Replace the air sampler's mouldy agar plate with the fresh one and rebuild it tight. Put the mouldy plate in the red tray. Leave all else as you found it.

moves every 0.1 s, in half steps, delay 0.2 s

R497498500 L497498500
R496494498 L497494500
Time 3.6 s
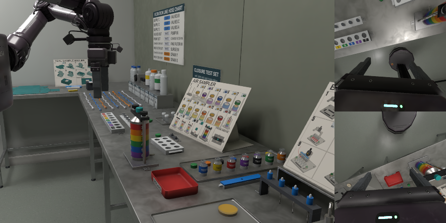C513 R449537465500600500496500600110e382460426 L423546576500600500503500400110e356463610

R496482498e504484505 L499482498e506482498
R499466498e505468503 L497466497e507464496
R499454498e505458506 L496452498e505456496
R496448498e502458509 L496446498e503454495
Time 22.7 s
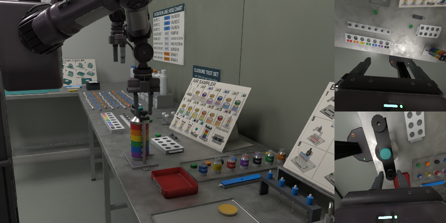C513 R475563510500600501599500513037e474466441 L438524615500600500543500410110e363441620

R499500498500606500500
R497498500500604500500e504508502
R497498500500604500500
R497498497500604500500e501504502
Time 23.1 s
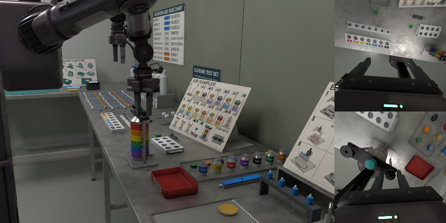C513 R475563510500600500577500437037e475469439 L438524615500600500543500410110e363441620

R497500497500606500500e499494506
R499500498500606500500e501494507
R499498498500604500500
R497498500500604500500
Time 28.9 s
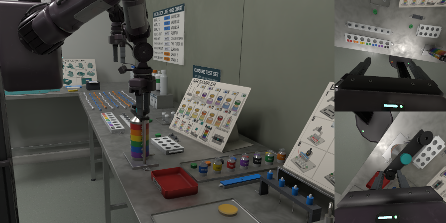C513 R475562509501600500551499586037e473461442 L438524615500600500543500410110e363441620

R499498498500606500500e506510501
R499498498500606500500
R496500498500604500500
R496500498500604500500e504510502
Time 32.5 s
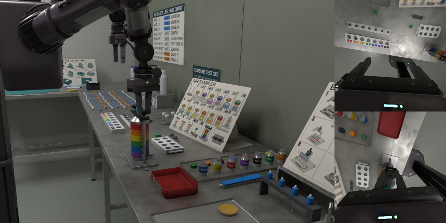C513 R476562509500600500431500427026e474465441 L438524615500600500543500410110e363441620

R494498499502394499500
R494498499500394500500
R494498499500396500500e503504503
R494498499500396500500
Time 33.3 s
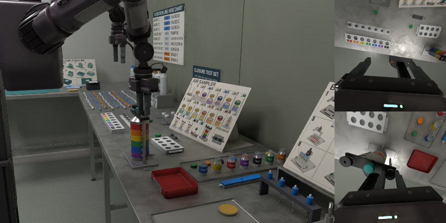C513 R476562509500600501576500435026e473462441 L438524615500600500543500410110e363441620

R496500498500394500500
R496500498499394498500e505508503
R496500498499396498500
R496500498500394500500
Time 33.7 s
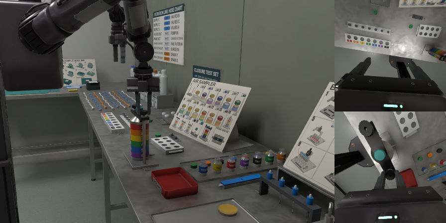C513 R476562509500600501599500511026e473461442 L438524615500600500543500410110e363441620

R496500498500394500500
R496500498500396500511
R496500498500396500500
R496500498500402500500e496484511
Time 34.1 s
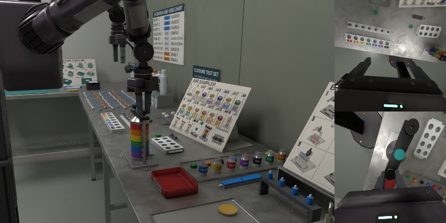C513 R476562509500600500560500580026e473461442 L438524615500600500543500410110e363441620

R497500500502440499500
R497498500502480499500
R499498498
hold
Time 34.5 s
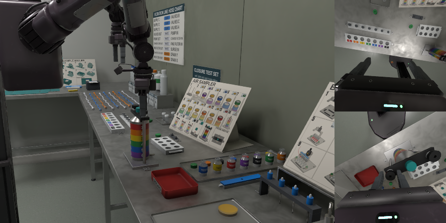C513 R475562510500600501499499600037e472458443 L438524615500600500543500410110e363441620

hold
hold
hold
R499498498500546500500
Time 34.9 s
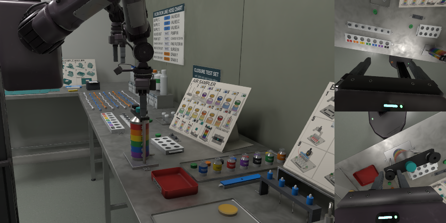C513 R475562510500600501497499600037e472458443 L438524615500600500543500410110e363441620

R499498498500590500500
R497500500500602500500
R497500497500604500500e506512501
R497500497500606500500
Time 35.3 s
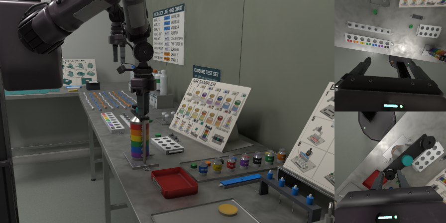C513 R475562510500600500540500591037e472460442 L438524615500600500543500410110e363441620

R499498498500606500500
R497498500502604499500
R497498500502604499500e503510497
R499500498501606502500
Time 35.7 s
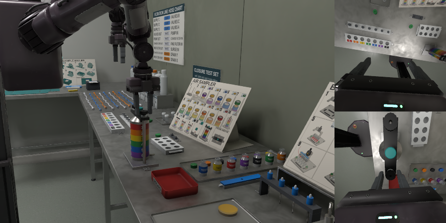C513 R475562509500600500594500533037e474463441 L438524615500600500543500410110e363441620

R499500498501604502500
R499500498500604500500e506510501
R497498500500606500500
R497498500500606500500
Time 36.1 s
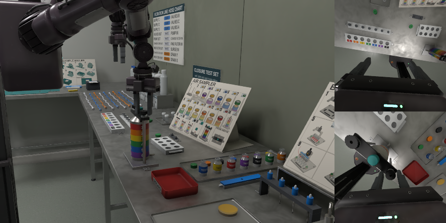C513 R475562509500600501589500455037e474467440 L438524615500600500543500410110e363441620

R499498498500604500500e504510502
R499500498500604500500
R499500498500604500500
R497498497500606500500e498492504
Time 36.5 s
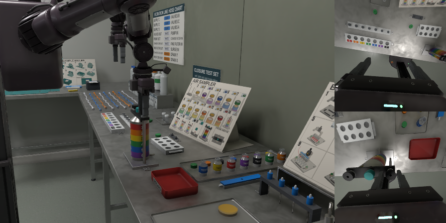C513 R475562510500600500528500404037e475469440 L438524615500600500543500410110e363441620

R497498497502606499500e495482507
R497498500502604499500
R497500500501604502500
R499500498501606502500e501500504
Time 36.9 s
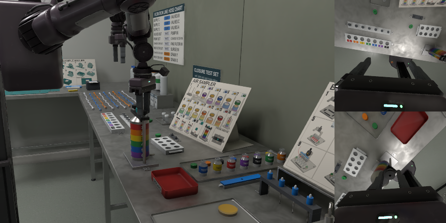C513 R475562509501600500450501414037e475468440 L438524615500600500543500410110e363441620

R499500498500604500500e498486507
R499498498500604500500
R497498500501604502500e503508500
R497498497501606502500
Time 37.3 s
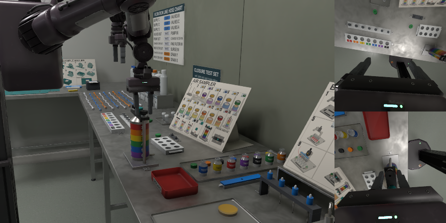C513 R475562510501600500403501477037e475468440 L438524615500600500543500410110e363441620

R497498497500606500482e499492506
R499500498500604500500e499488508
R497498500500596500500
R497498500501560502500
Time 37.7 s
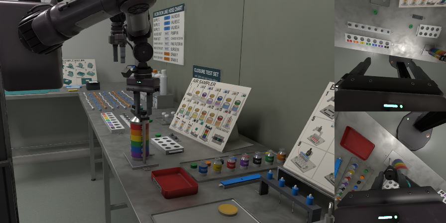C513 R475562509501600500416500555037e475469439 L438524615500600500543500410110e363441620

R499498498500514500500
R499498498500458500500e499490506
R497498500500414500500
R497498500500398500500
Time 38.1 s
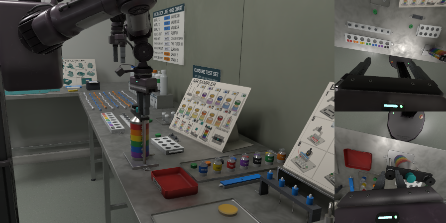C513 R475562509500600500437500577027e475469439 L438524615500600500543500409110e363441620

R497498500500394500500e497488505
R497498500499394498490
R496498501499396498500e498484510
R496498501500394500500
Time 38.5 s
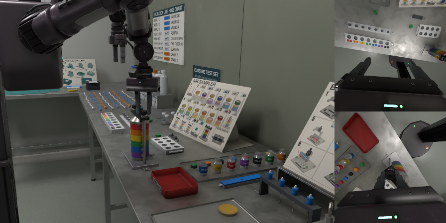C513 R476562509500600500401500510027e474467440 L438524615500600500543500410110e363441620

R496498501500394500500
R496498501502394499500e495486507
R496498501502394499500
R494498499499396498500
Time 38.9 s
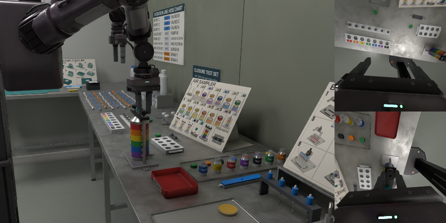C513 R476562509500600500424500435027e474464441 L438524615500600500543500410110e363441620

R494498499500396500500
R494498499500394500500e503504500
R494500499500394500500
R494500499500396500500
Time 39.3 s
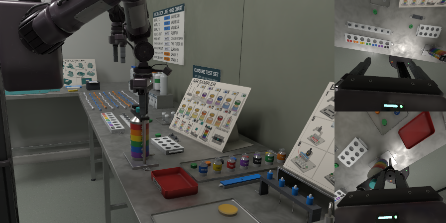C513 R476562509500600500495500400026e473461442 L438524615500600500543500410110e363441620

R494500499500396500500e503504503
R494500499500394500500
R496500498500394500500
R496500498499394498500
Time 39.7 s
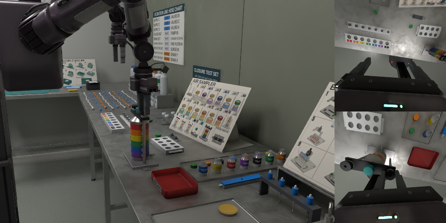C513 R476562510500600500569500428026e473462441 L438524615500600500543500410110e363441620

R496500498499394498500e504506502
R496500498500394500500
R496500498500396500500
R496500498499396498500
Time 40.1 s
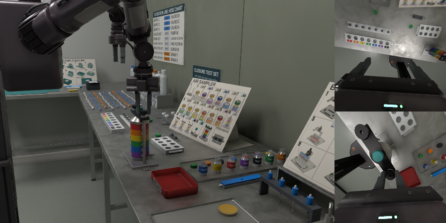C513 R475562510500600500600500501026e473462441 L438524615500600500543500410110e363441620

R496500498499396498500e506508501
R496500498500394500500
R497500497500394500500
R499500498500396500500
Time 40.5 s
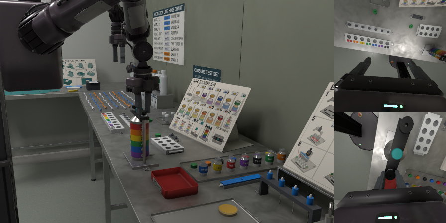C513 R475562510501600500568499573026e473462442 L438524615500600500543500410110e363441620

R497500500500404500500e497486513
R499496498500440500500
R499494498500480500500
hold
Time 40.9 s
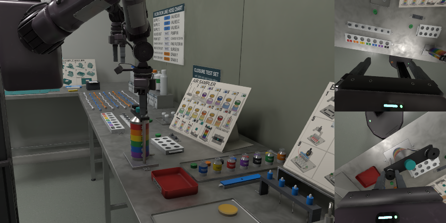C513 R475562509500600501501499600026e472460442 L438524615500600500543500410110e363441620

hold
hold
R496480495
R495464491499502498500
R494470484499512498500
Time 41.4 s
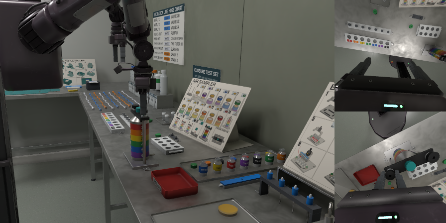C513 R475561509500600501497499600026e472459442 L438524615500600500543500410110e363441620

R493486479500526500500
R493498475501532502500
R493506469500534500500
R493508469500534500500
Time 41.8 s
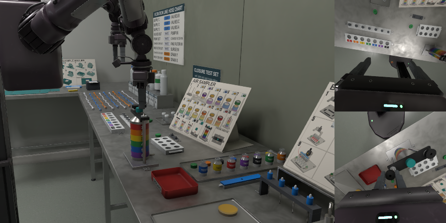C513 R474556507501600500508500600026e470458437 L438524615500600500543500410110e363441620

R493508472500534500500
R490512469500534500500
R489518465500534500500
R489528465500534500500e494520477
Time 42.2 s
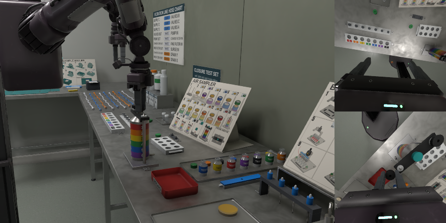C513 R473557500500600500534499594026e468462431 L438524615500600500543500410110e363441620

R491540466500534500500
R493546469500534500500e502542477
R493548469500534500500e502552475
R492552471500534500500e500554472
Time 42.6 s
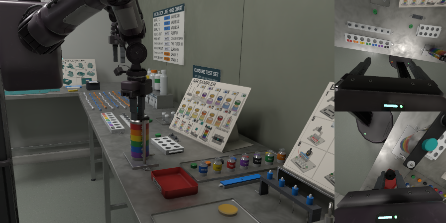C513 R471564493500600500557500582026e467467424 L438524615500600500543500410110e363441620

R492556471500534500500e498550478
R491564474499528498500e501550486
R495574481500520497500e504554492
R497586490502512499500e507560499
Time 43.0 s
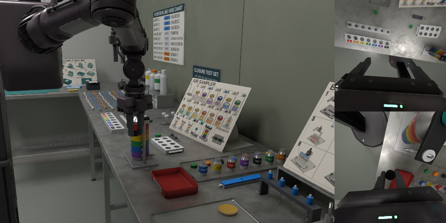C513 R470576486500600500577500564026e466479419 L438524615500600500543500410110e363441620

R497592497e512560508
R499588498e514552517 Le506500498
R498578501e512542521
R498558501e511526517
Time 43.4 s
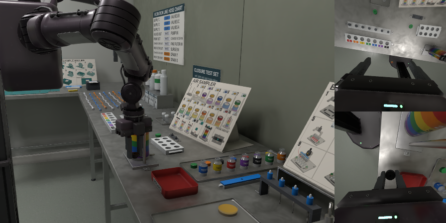C513 R470595484500600500583500556026e468492418 L438524615500600500543500410110e363441620

R497538500
R497524500
R497518500
hold
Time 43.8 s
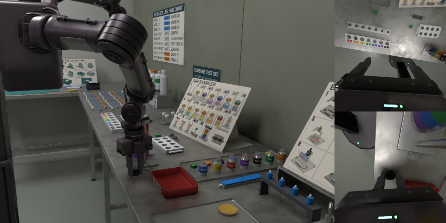C513 R470609484501600500583499556026e470498422 L438524615500600500543500409110e363441620

R497502500
hold
hold
R499498498
hold
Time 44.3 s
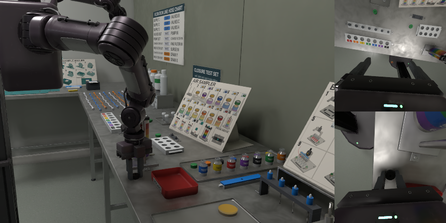C513 R470612484501600500583499556026e470499422 L438524615500600500543500410110e363441620

hold
hold
R497500500500500500518
hold
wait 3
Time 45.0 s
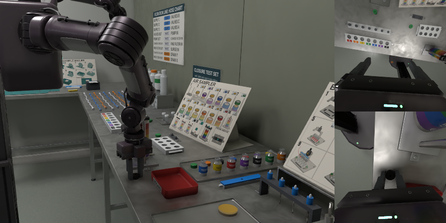C513 R470612484501600500583499556026e470499422 L438524615500600500543500410110e363441620

hold
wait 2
R497478500
R497454500
R498430501
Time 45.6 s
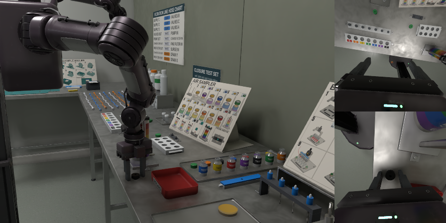C513 R470612484500600500583499556044e470499422 L438524615500600500543500410110e363441620

R499412506500502500486
R501402517500512500500
R504400530498524501500
R508402538498530501500e519458526
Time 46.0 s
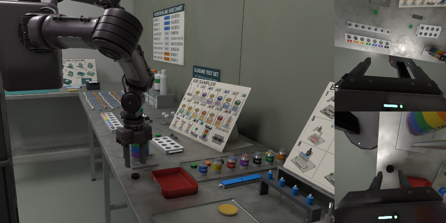C513 R470597484501600501583499555044e467494418 L438524615500600500543500410110e363441620

R507404541500532500500e519440539
R507404541500534500500e514422543
R506410542498534501500e511420545
R507428543498534501500e509426549
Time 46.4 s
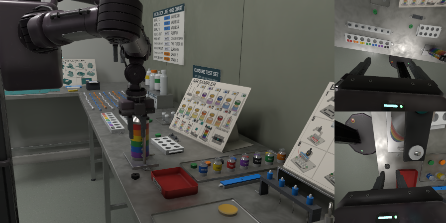C513 R472575492501600501593499536030e470485422 L438524615500600500543500410110e363441620

R508450545500534500500e509444549
R508476545500534500500
R509496542500532500500
R505506532500524500500
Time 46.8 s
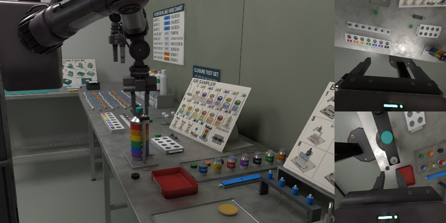C513 R473559502500600500599500511030e472469431 L438524615500600500543500410110e363441620

R502508519502516499500
R501504507
R497500500
hold
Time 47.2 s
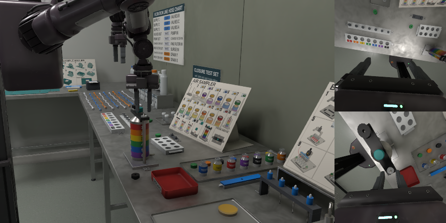C513 R475560509500600500600499491030e475468439 L438524616500600500543500409110e363441620

hold
hold
hold
hold
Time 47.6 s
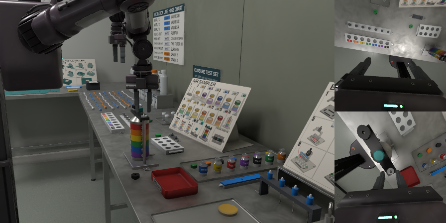C513 R475560509501600500600499491030e475468439 L438524615500600500543500410110e363441620

R499500498
hold
R499498498
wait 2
R499502498
R499506498
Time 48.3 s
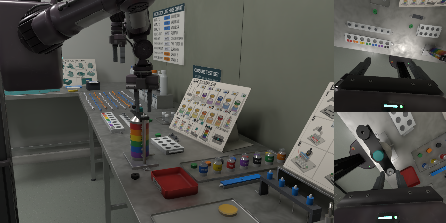C513 R475560510501600500600499491030e475468439 L438524615500600500543500410110e363441620

R499510496
R499510496
R499510498
R497510500
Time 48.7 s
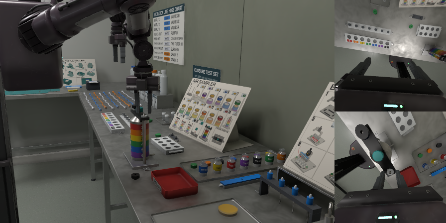C513 R476562509501600500600499491030e475469439 L438524615500600500543500410110e363441620

R497510500
R499510498
R499510498
R499498498
